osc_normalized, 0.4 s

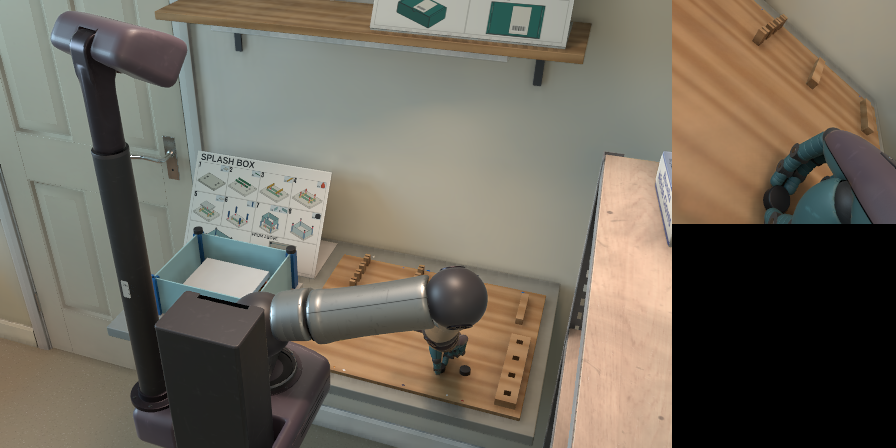R 449 -254 27, 0 0 -100, 100 -1 0, 19, tips 15 30 124, 23 64 125, 6 65 125, -10 40 61, -21 40 55. Base. Camera -816 -474 1202, 80 30 -53, 35 -94 -1

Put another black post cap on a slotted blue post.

[-0.003, 0.004, 0.078, 0.000, 0.000, 0.000, 0.90, 0.000, 0.000, 0.000, 0.000, 0.000, 0.000, 0.000, 0.000, 0.000, 0.000, 0.005, -0.016, -0.002, 0.006, -0.012, 0.000, 0.000, 0.000]
